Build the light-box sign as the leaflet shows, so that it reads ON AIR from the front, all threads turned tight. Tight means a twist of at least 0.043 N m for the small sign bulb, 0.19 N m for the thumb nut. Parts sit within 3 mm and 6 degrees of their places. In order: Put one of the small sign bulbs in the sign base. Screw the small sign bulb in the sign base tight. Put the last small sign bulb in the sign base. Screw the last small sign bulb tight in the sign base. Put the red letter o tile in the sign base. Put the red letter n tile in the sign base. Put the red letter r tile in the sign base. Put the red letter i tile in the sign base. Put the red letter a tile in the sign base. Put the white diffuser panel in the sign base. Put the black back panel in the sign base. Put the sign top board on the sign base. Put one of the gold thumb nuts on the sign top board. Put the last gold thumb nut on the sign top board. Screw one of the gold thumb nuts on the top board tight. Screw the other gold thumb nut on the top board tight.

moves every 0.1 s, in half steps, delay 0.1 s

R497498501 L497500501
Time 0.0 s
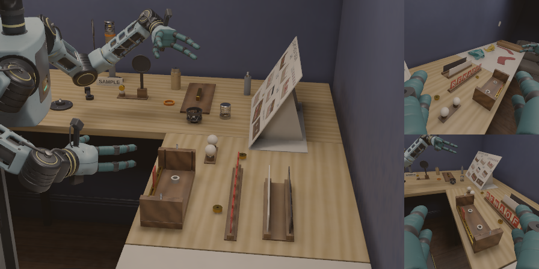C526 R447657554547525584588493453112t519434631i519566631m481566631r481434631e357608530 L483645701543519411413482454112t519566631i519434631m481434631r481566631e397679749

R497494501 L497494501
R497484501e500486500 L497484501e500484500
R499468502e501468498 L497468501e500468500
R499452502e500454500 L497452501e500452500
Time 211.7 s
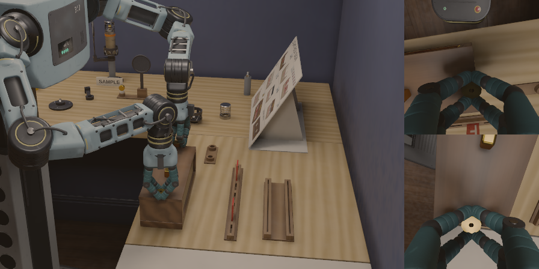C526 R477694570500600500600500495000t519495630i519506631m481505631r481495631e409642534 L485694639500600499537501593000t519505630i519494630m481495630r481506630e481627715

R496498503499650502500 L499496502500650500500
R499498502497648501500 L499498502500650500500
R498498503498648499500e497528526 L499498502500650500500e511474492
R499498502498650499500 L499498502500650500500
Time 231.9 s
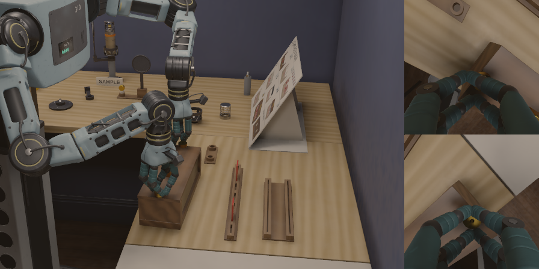C526 R476692571500600500419500441000t519495631i519505630m481507632r481497630e405657548 L486692641499600501534501406000t520499629i519490633m481498629r481508632e484616714

R497468496498502492500t500506496i500490494m500486492r500508495 L500464500495518493500t499499498i500516491m500507495r500486492e501476514
R504450493497486485500t500494499i500504499m500501497r500493500 L509452505488510484500t499512501i500500497m500492500r500502497
R511446485493468468500t500485500i500514500m500513499r500483501 L523446513475514467500t500520502i500489499m500482502r500513499
R515452477486454455500t499486501i500515501m500514500r500483502 L536448518465520453500t500519502i500486500m500482502r500514500
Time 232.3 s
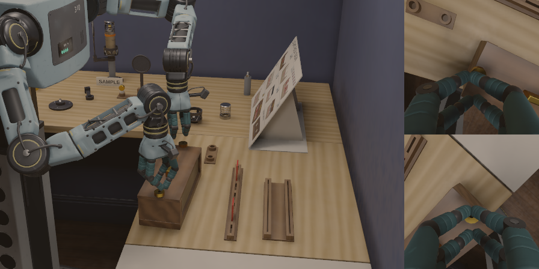C526 R476686570506600499418504443000t519492630i519507630m481508631r481494630e405657548 L487686641505600496520495402000t519506629i519491631m481494629r481509631e484612716

R517460470478444444500 L541452521458524440500t500512501i500488501
R518462469473442441500m500506500 L544452520457526434500
R518464469469442441500r500498500e418460442 L545454518457524433500t500501500i500498500r500502500
R520464468463446443500e418454445 L543456517462522433500i500500499m500500501
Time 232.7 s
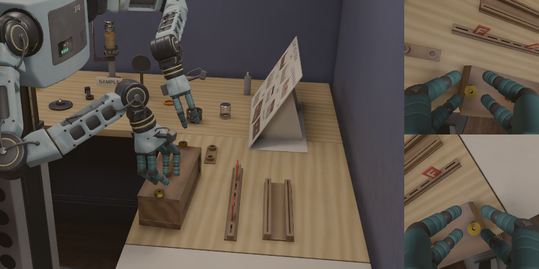C526 R480679565538592494444518419024t518480631i519520631m481521631r481479631e395653539 L495677644537588470500468405027t519522631i519478631m481479631r481521631e478610732

R520464468459448443500i500501500 L537462516467518440500i500501500
R521466471455452445500 L527472513476514452500t500499500
R516470475460460452500 L516484509484508471500
R512478482466470463500
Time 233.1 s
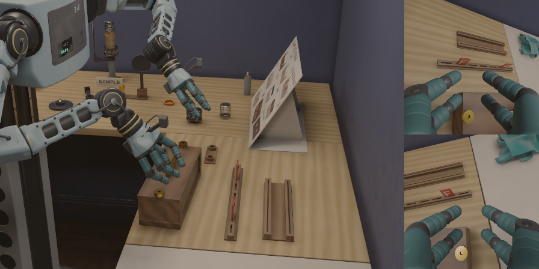C526 R485672559568572491477509403026t518479631i519521631m481521631r481479631e381645531 L502671646559565452478456413026t519521631i519479631m481479632r481522631e468611745

R507486488479484477500 L502498501
hold
hold
hold
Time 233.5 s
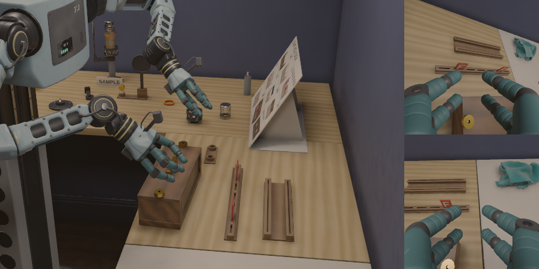C526 R487670557578561490487500401026t518479631i519521631m481521631r481479631e375641528 L503670646560562450475455414026t519521631i519479631m481479632r481522631e466612746

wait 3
R498500499 L498498499
hold
L497498501
hold
hold
R497498501 B497500500
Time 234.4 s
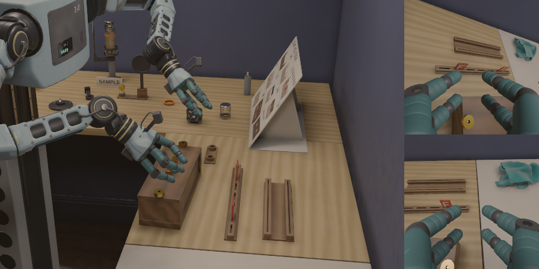C526 R487670557578561490487500401026t518479631i519521631m481521631r481479631e375641528 L503670646560562450475455414026t519521631i519479631m481479632r481522631e466612746

B487500500
B473500500
B459500500
B449500500
